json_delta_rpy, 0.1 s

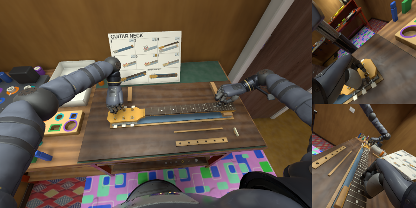R 468 -396 930, -7 34 -94, 9 94 33, 0, tips 21 44 80, 17 50 125, 6 43 75, -10 40 66, -22 39 60. L 527 133 922, 0 0 -100, 99 -14 0, 8, tips 16 -30 124, 15 -62 125, 7 -45 62, -10 -43 56, -22 -42 51. Base. Head -9 54. Camera 122 -11 1492, 58 -9 -81, -16 -99 0

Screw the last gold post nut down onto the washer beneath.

{"left": {"rotation": {"roll": -0.1, "pitch": 0.0, "yaw": 11.4}}}
